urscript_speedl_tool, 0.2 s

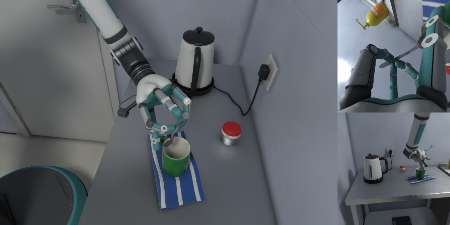R 36 409 358, 54 36 -76, 81 0 58, 8, tips 0 -12 132, 103 -34 138, 7 9 132, -8 10 133, -104 -34 137. Camera 608, 2 70 71, 100 -3 0

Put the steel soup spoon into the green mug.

speedl(in_tool([0.087, 0.000, 0.037, 0.00, 0.00, 0.00]), a=5)
rq_move(246)
set_thumb([0.000, 0.000, 0.000])
set_index([0.000, 0.000, 0.000])
set_middle([0.000, 0.000, 0.000])
set_ring([0.000, 0.000, 0.000])
set_little([-0.005, -0.001, -0.004])
